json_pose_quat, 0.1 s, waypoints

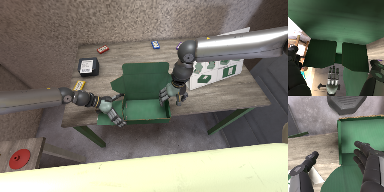R 460 -191 919, 0 0 -100, 4 100 0, 95, tips 0 -57 145, 23 56 147, 0 56 147, -23 56 147. L 465 71 852, -4 -80 -59, 100 -3 -3, 126, tips 0 96 131, 23 -95 133, 0 -95 133, -23 -95 133. Base. Head -6 58. Camera 124 -7 1536, 52 -5 -85, -10 -100 0
{"right": {"position": [0.460, -0.191, 0.919], "rotation": [0.001, 0.019, 1.000, -0.001], "gripper": 0.095, "thumb": [0.000, -0.057, 0.145], "index": [0.023, 0.056, 0.147], "middle": [0.000, 0.056, 0.147], "ring": [-0.023, 0.056, 0.147]}, "left": {"position": [0.465, 0.071, 0.852], "rotation": [0.304, 0.634, 0.628, -0.333], "gripper": 0.126, "thumb": [0.000, 0.096, 0.131], "index": [0.023, -0.095, 0.133], "middle": [0.000, -0.095, 0.133], "ring": [-0.023, -0.095, 0.133]}, "base": [0.000, 0.000, 0.000], "head": [-0.100, 1.018]}

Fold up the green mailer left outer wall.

{"right": {"position": [0.464, -0.144, 0.920], "rotation": [-0.001, -0.253, 0.967, -0.007], "gripper": 0.096, "thumb": [0.000, -0.058, 0.145], "middle": [0.000, 0.055, 0.147]}, "left": {"position": [0.466, 0.071, 0.852], "rotation": [0.306, 0.637, 0.624, -0.332], "thumb": [0.000, 0.095, 0.132], "index": [0.023, -0.094, 0.134], "middle": [0.000, -0.094, 0.134], "ring": [-0.023, -0.096, 0.133]}, "head": [-0.103, 1.018]}
